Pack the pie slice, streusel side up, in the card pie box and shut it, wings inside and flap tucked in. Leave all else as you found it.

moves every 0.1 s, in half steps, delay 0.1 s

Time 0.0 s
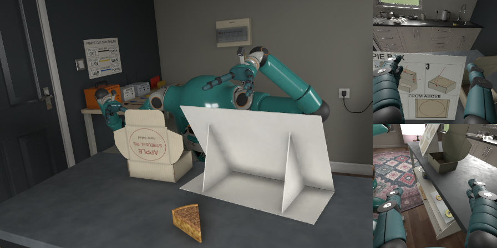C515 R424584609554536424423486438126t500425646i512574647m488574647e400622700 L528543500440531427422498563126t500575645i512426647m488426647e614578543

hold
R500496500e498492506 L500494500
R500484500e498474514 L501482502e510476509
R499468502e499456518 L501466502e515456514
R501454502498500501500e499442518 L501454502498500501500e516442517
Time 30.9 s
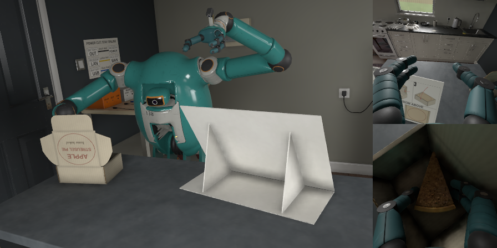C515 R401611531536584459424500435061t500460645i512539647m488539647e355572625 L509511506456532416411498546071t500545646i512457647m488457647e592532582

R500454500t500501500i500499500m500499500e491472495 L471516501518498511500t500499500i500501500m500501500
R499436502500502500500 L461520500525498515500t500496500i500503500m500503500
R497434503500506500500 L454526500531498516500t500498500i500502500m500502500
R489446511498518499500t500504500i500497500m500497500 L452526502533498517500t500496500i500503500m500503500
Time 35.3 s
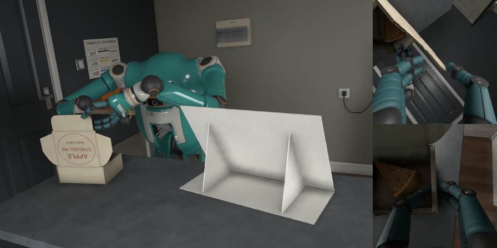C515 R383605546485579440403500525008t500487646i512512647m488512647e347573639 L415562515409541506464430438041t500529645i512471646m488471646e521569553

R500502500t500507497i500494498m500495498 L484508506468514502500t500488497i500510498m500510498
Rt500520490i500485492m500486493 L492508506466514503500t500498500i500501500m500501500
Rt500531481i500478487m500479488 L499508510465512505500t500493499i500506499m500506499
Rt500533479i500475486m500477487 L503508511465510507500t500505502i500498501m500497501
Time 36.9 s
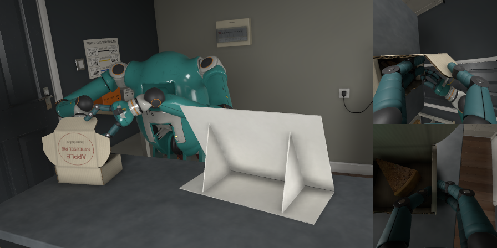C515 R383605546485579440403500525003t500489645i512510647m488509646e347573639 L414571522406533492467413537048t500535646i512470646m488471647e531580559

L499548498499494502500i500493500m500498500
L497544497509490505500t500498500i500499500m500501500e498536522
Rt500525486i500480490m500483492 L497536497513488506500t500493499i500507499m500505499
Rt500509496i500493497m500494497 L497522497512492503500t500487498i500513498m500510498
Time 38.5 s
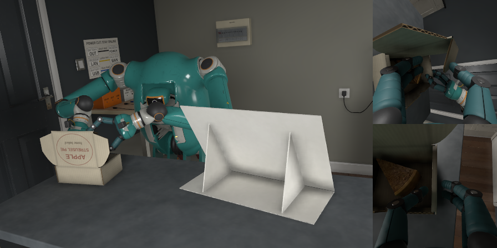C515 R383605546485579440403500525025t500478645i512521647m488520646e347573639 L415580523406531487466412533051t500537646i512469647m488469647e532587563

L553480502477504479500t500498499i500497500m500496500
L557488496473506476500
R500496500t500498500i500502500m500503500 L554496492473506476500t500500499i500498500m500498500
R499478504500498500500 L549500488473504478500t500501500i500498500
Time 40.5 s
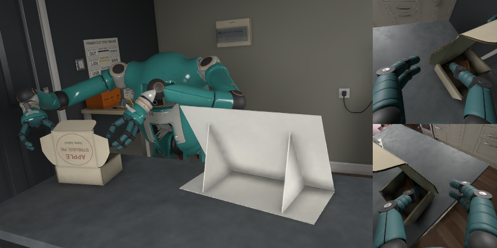C515 R366580528541562433410515459058t500462645i512537647m488537646e343563639 L432580512432563461441485579058t500538646i512463646m488463646e540565553

hold
R513506491499504502500t500501500i500499500m500499500 L483508495498502499500t500499500i500501500m500501500
R527510482497506503500m500500501 L464514488496504499500i500500501m500501500
R535512478497508503500t500504499i500497499m500497500 L452516485t500496499i500503500m500503500
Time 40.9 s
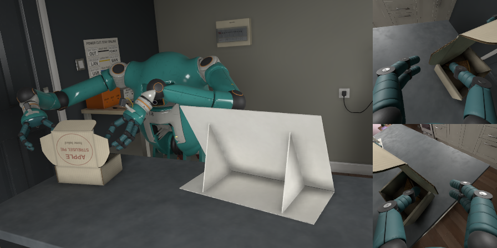C515 R368581527539562432409514461058t500462645i512537647m488537646e343564638 L429581511432562462442486580058t500538646i512463646m488463646e537566553

R534514480498510499500t500503500i500497500 L452514485t500497500i500503500m500503500
R531512485503514490500t500506499i500495499m500495499 L463512492507492506500t500494499i500505499m500504499
R523508492508520486500t500512498i500490499m500490499 L475508500514482510500t500488498i500510499m500510499
R515504500509526488500t500502500i500498500m500499500 L488506507513474506500t500498500i500502500m500502500
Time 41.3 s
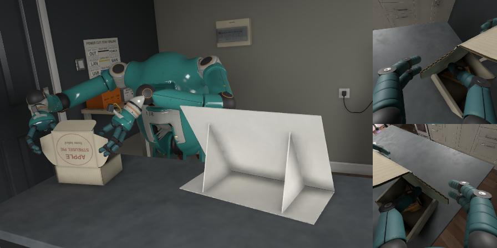C515 R374583523535561429407516467052t500465645i512534646m488534646e345565637 L421584509432562461441484579052t500534645i512466646m488466646e530567552

R509502506508532494500t500498501i500501501m500500501 L495502511508468500500t500502501
R506502510507534498500t500494502m500503501 L498500514506466500500
R508502510507534498500t500496501i500502500 L499502512506464500500
R508502508505534497500t500497501e501496498 L499502512506466500500
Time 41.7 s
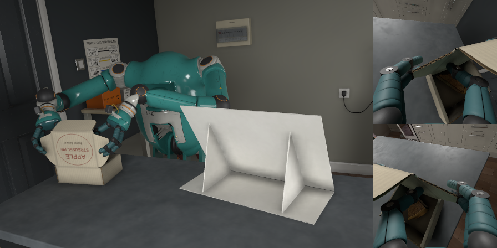C515 R376584524521564426403523492048t500467646i512532647m488533647e344565637 L420584511441564451424477560048t500533645i512468646m488467646e523569553

R508502508505534495500t500501500i500499500m500499500 L499500512506466500500t500499500i500501500
R510502509506536493500t500501500 L497500512508464500500t500499500m500502500
R511502507506536493500t500506499i500496500m500495499 L494500513508464502500t500498500i500502500m500500501
R511502505507534489500t500513497i500491498m500490498 L495502511509466505500t500493498i500505499m500505499
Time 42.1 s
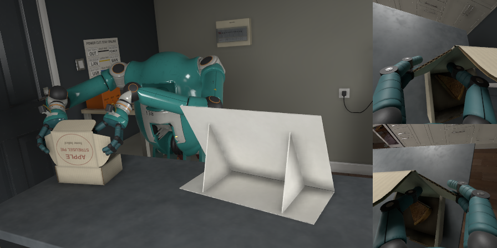C515 R377584526504566425405526518048t500467646i512532647m488533647e346565635 L419584513455567441411474538047t500532645i512469646m488467647e515569554

R509502505507532488500t500520494i500485496m500484496 L495502509512468507500t500486496i500511498m500512498e469484498
R507502504508530484500t500527490i500481494m500478494 L496502507516470508500t500476492i500517496m500520495e479472494
R512502503507526483500t500515495i500489497m500484496 L494502507514474510500t500478493i500516496m500520495e483474495
R520500503504518486500t500507499i500493499m500486497 L486502513510482509500t500486496i500512497m500518496e479486501
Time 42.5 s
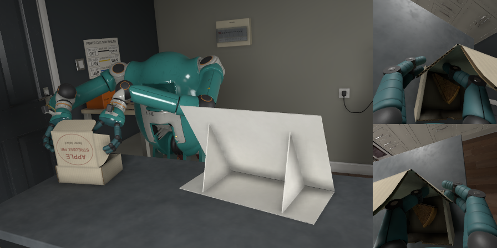C515 R378585527494571429415533540013t500489639i512516642m488522644e349567631 L419585515466571438407467514020t500515641i512481644m488475645e510565554

R527502501502510492500t500499502i500499501m500493499 L481502518507492506500t500497501i500505500m500511498
R530502498t500498501i500501501m500499500 L475502516t500504503i500499501m500506499
R530504498t500498499i500503500m500504500 L474502512t500513505i500491503m500498501e479488503
R521504497t500497499i500505500m500505500e511512489 L481502509500500500500t500518506i500487504m500493502e485488500
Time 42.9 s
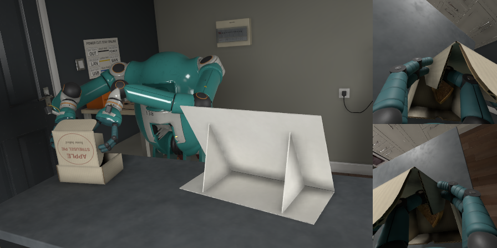C515 R383585527492572431419536547010t500490640i512514643m488520644e351568628 L416586517467572439407464507008t500510640i512487643m488481644e506564555

R511502499500496500500t500501499i500499499m500499500e507510496 L493502504500502500500t500514504m500494502
R492502500498490506500t500499500i500498499m500499500 L510502494495510497500t500511502i500490502m500494501
R472494503495482511500t500496501i500501500m500502500 L526494486489518493500t500509501m500496500
R460492512496476514500i500503500m500503500 L540494488490524491500t500505501i500496500m500496500
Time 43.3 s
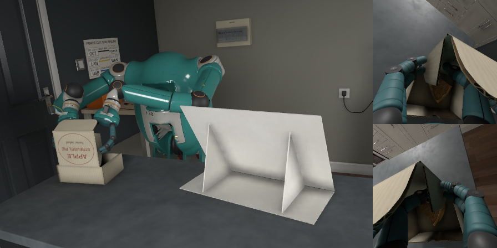C515 R383585527493571430416534542014t500489639i512516642m488524645e350569630 L416586517466571438407466512036t500526645i512474647m488472647e509563553

R453488523497476510500t500497500i500503500m500503499 L550488493494522492500t500504500i500496500m500495500
R452478541503486495500t500490504i500507502m500505501 L562478508506514502500i500498500m500498500
R457468559511496480500t500488505i500508503m500503501 L568470524520504510500t500503500i500497500m500498500
R464466557517500474500t500483505i500510503m500504501e470464542 L561466527528500512500
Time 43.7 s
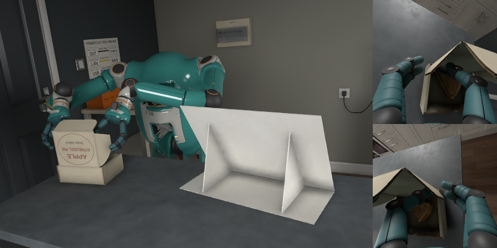C515 R373581534502571430411533532026t500481641i512522644m488528645e343564641 L427582518460572443409467524045t500531645i512470647m488468647e524562551

R469470539518500472500t500489503i500508502m500502501 L547470517532498513500
R476476512518502470500m500502501 L527478499535498516500
R484478492521502468500m500501501 L510480484535498516500t500499500m500501500
R488482482521500468500 L500482477535500516500
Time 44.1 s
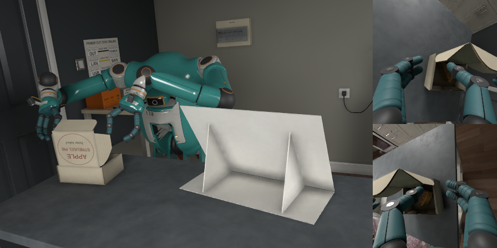C515 R368576541515577438419545537045t500469645i512530646m488531646e340560644 L435577521453578458412455515048t500533646i512468647m488468647e531562551

R491484479519500468500 L495482478533500515500i500501500
R492488477519502468500m500499500 L494486478533498515500m500501500
R495490474521502468500 L490490475533498517500t500499500
R496494468521502468500t500504500i500498500m500497500 L487494470533498517500t500495499i500503499m500503499
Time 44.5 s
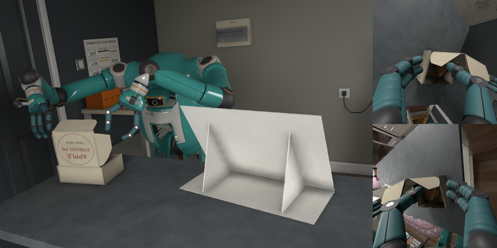C515 R366572537536580451433558546046t500468645i512531646m488531647e345557631 L434573516444580480418442499046t500532646i512469647m488469647e529561551

R497496464518502470500t500502500m500498500 L485498469533498515500t500498500i500502500m500502500
R497498464518502470500t500505499i500497500m500496499 L483498469533498515500t500496499i500504499m500504499
R499498465518500470500t500501500m500499500 L481498470533498515500t500500501i500501500m500501500
R500500469517500476500t500503500m500497500 L484498473527498514500m500501500
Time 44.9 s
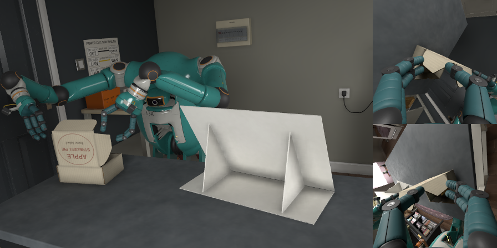C515 R366571529554575463448565555040t500472645i512529646m488528646e353552618 L431572510435576500426436483040t500529645i512472646m488471646e522560550

R500502477513502481500t500499501m500500501 L489500480520500510500t500501500
R499500489507502489500 L494500490511500505500
Rm500501500
Rt500499500
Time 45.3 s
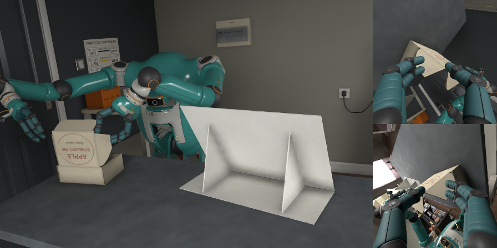C515 R366571525563571468456566561039t500472646i512528646m488528647e359547611 L429572507430571509429434474040t500529645i512472646m488472646e518558550

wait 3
L501500498
hold
L501500498
hold
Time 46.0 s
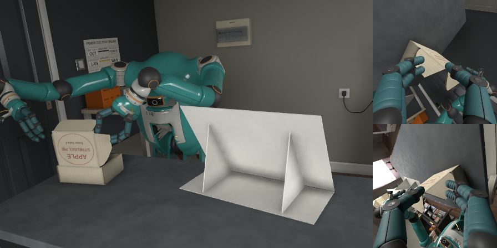C515 R366571526563571468456566561040t500471646i512528646m488528647e358547611 L429572506430571509429434474040t500529645i512472646m488472646e518558550

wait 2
R517508498502502501500 L485504510502500501500
R534516497504504499500 L473510518502500499500
R538516496 L466512518
R535510495 L469508515
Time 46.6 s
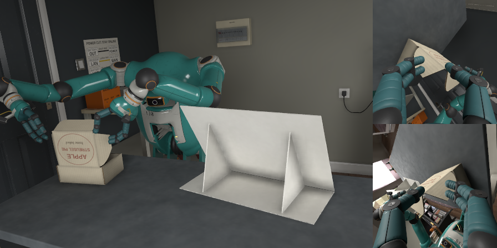C515 R371573525562571468457565563040t500471646i512528646m488528647e358551612 L425573509431572510429435473040t500529645i512472646m488472646e515559551

R532508496500500500500 L474508514
R531510500t500501500m500499500 L475510516
R528510505498500501500 L480510522498500501500t500496500i500503500m500503500
R524512512491500502500i500501501m500499500 L486514527493500502500t500492498i500506499m500506499
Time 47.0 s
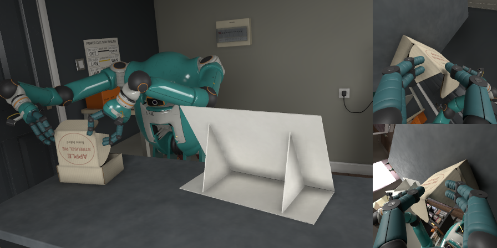C515 R377575525562572468457565563040t500471646i512528646m488529647e358554613 L420575511431572510429435473041t500529645i512472646m488471646e513559551

R519516522484498504500t500504499i500498500m500497499 L496516530486502505500m500506499e520540510
R516518527478496505500t500506498i500496499m500495499 L502518532480504507500t500498500i500502500m500503500
R515518531471494507500t500505499i500496499 L505518535473506509500t500503502i500499501m500500501
R512522534469492508500e470546566 L509522536468510510500m500498501
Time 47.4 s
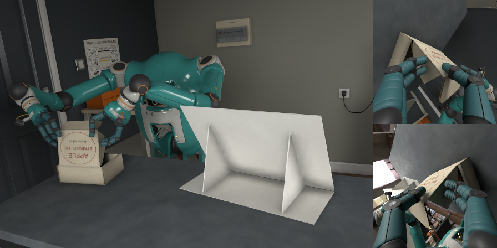C515 R381578529560569460453571553034t500475644i512526646m488526646e352565624 L419578518428570502431430483030t500523644i512476646m488475646e520569554

R510524534468490510500 L510526534468512510500t500498500i500502500m500502500
R509526529470488511500 L508528531471512509500t500494498i500504499m500504499
R510530525475488510500 L507532529471512507500t500494498
R508534523476488512500 L508532523474512503500m500505499
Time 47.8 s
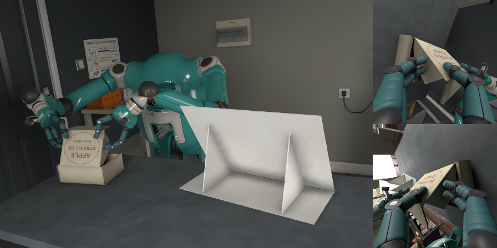C515 R383583536558564450444576532031t500477644i512525646m488525646e348573637 L421583525423564493436424505031t500524645i512478646m488475646e528578557

R506530518481486516500 L515522514479512503500
R503524511490488520500 L522502510481510501500t500496499i500502499m500505499
R501514504500490525500t500499500m500500501 L531468515488504499500i500501500m500503500
R500508500505492526500t500497501i500501501m500502501 L536440528494500498500t500497500i500502500m500503500
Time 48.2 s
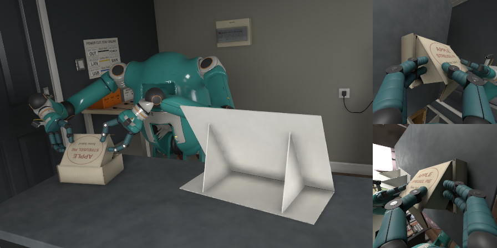C515 R384589539554566448432571519031t500476645i512525646m488524646e347575640 L425586528422561489438425522024t500520644i512480645m488478645e535580559

R499500498508494523500t500496501i500502501m500503501 L526432542497500497500t500497500i500502500m500502500
R499502498509496521500t500496501i500503501 L508442554497500495500t500501502i500500501m500501501
R499502498507498514500 L477462562497500495500t500499500i500501500m500502500
R499500498504498509500t500498500i500501500 L451480566t500493498i500506499m500506499
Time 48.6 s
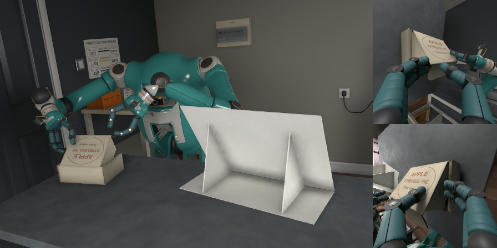C515 R384589539546576453422559519036t500473645i512526647m488526647e347571636 L429574536423563487436427524021t500518644i512481645m488480646e537575557

L437492566499500498500t500499500i500500501m500501500e433498497
R500500500501498504500t500499500i500501500m500501500 L434498563497498497500t500496499i500503499m500503499e426500499
R500500500501500504500 L428508553t500504502i500499501m500499501e427500503
R500500500501500502500 L426520538499500498500t500499500i500501500m500501500e430502508
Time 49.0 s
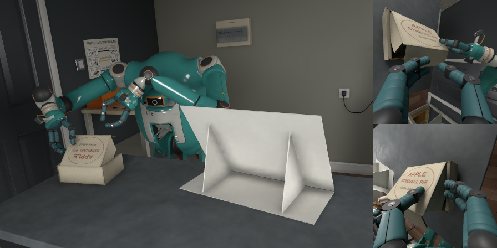C515 R383589539542579455418555519040t500470645i512527647m488527647e347569635 L415571552425564485434429525015t500515644i512483645m488483645e520574556

R500500500501500502500 L437520527t500503501i500500501m500500501
L453518521t500498500i500501500m500501500
L474510512t500502501i500499501m500499501
Rt500501500 Lt500498500i500502500m500502500
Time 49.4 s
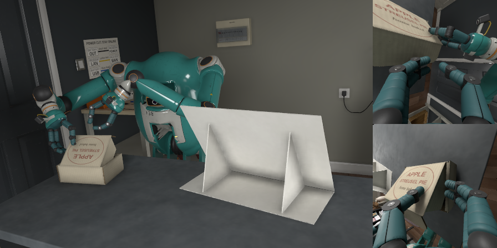C515 R383589539541580456418553519040t500470645i512528647m488527647e347568634 L403575558426565485433430525016t500516645i512483646m488483646e511575558

Lt500502501i500500501m500500501
hold
L501502498i500499500m500499500
R502502501 L500516500
Rt500501500 L500530500500498500500
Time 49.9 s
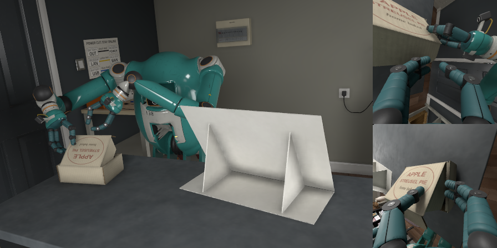C515 R383589539541580456418553519040t500470645i512528647m488527647e347568634 L403576558425565485434430525017t500518645i512483647m488483647e511575558

R503502503 L500538500
L499538498500498500500
R501502502499498502500 L496536491
R501504502500496506500i500501500m500501500 L494534484500498500500
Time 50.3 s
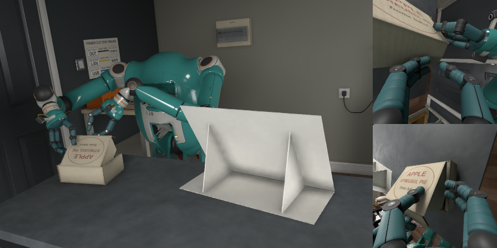C515 R384589539541580456418553519039t500471645i512528647m488527647e347569635 L403583557425565484433429524017t500518646i512484646m488483646e513580560

R500508506499494510500t500499501 L495534480
R502514509498492516500t500497501i500503500m500503500 L494534482i500498501
R503524511498490522500 L497534489
R503530511498488524500t500498500 L501530496i500497501
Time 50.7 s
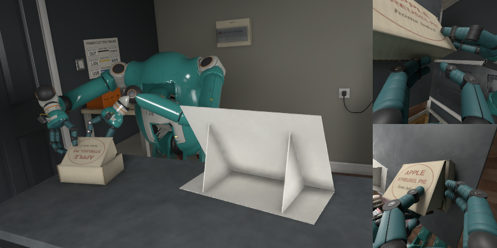C515 R384591541536583456412546515043t500469646i512529647m488529647e347568635 L401591554426565483433430524017t500518646i512484646m488483646e514583561

R504532509499490520500 L510518509
R504532509502494515500 L520504518
R504530507503498511500 L535488518i500501500
R503528505504500507500 L546478514
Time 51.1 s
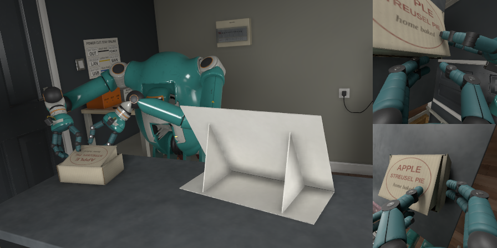C515 R384597543527587458406534510046t500467646i512531647m488530647e347569636 L404594556426565483433429524019t500518646i512481647m488483646e518585562

R503524503502500507500t500501499 L552472508
R501522502 L553470502i500501500
R502520501501498504500 L548472498
R500516500 L540478496
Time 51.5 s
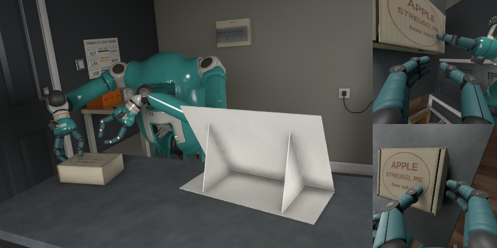C515 R384602543524588459405531510046t500467645i512531647m488530647e347570636 L416588558426565483433429524018t500518646i512482647m488483646e527583560

R500514500503500503500t500502500 L524486496
hold
R500514500 L499500498
Rt500503501
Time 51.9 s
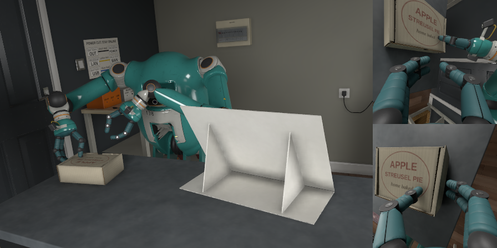C515 R384602543524588459405530510046t500467645i512531647m488530647e347570636 L420586557426565483433429524018t500518646i512483647m488483646e529582560

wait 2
Rt500504501
L499498498
hold
Rt500504500
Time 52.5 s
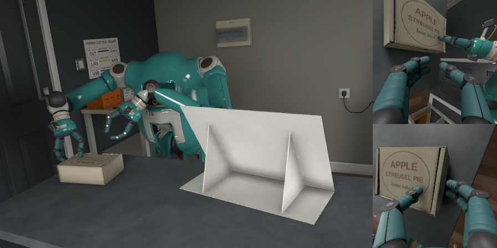C515 R384602543524588459405531510046t500467646i512531647m488530647e347570636 L420585557426565483433429524018t500518646i512483647m488483646e529582560

L499500498
hold
R498506501t500504500 L509496498
R495488505 L525488498
R488462515t500502500i500503500m500503500 L545478495t500503500i500497500m500497500
R480436528t500499500 L560468493
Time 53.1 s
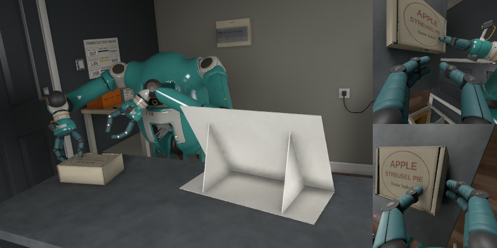C515 R384601544524589460405530510044t500469646i512531647m488530647e347569636 L422584557426565483433430524018t500518646i512483647m488483646e531582560

R477428539t500493500i500505500m500506500 L569466489t500506500i500495500m500494500
R476428545500500500500m500504500 L572468486i500496500
R477438539t500492500i500505500m500505500 L562472485t500506500i500494500m500494500
R482452530i500505500m500504500 L546478490
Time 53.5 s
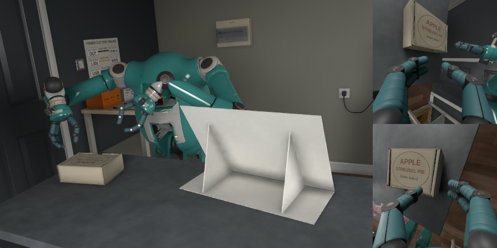C515 R379587552523589459405529510052t500465646i512535647m488535647e342562641 L436577554426564483433429524027t500523646i512479647m488478646e544578559

R489472520 L528488495
Ri500502500 L513496497
hold
Rm500501500
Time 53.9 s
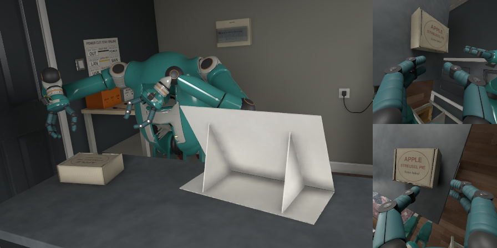C515 R377580556523589460405529510061t500461646i512539647m488538647e340558644 L443574553426565483433430524036t500527646i512474647m488474647e550575560

R500500500
hold
hold
L499502502
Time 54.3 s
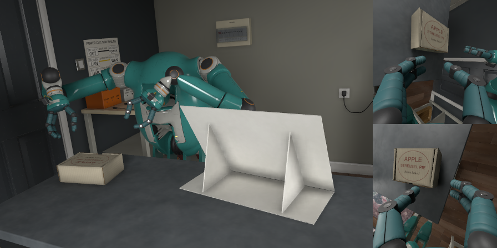C515 R377580556523589460405529510061t500460646i512539647m488539647e340558644 L443574553426565483433430524036t500527646i512474647m488474647e550575560

hold
hold
hold
hold
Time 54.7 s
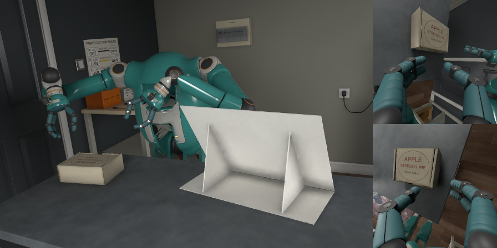C515 R377580556523589460405529510061t500460646i512539647m488539647e340558644 L443574553426565483433430524036t500527646i512474647m488474647e550575560

done
